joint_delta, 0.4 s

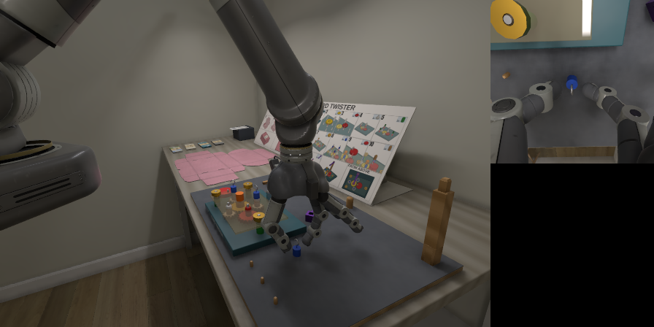R joints 35 41 -21 114 20 34 -44, 358 -382 52, 0 0 -100, 76 -65 0, 26, tips 0 -26 176, 30 125 157, 0 24 178, -30 125 157. Torso joints 804. Base. Camera -63 -547 374, 79 52 -32, 53 -85 -8

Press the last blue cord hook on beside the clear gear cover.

R510517513497515480497486t500507500i500500500m500494500r500500500 B500500500
